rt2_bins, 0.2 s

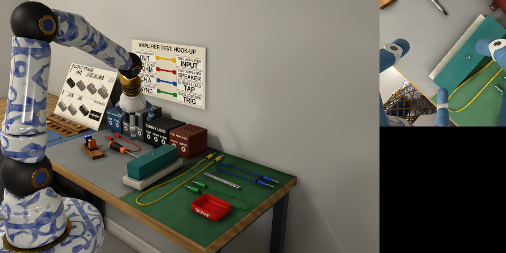R 450 255 205, 19 40 -90, 52 -82 -25, 91, tips 0 -54 146, 46 27 147, -47 27 147. Base. Camera -19 -836 631, 50 79 -35, 84 -54 -1

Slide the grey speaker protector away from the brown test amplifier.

0 147 112 113 104 125 110 91 128 128 128 128 128 128 128 128 128 128 128 128
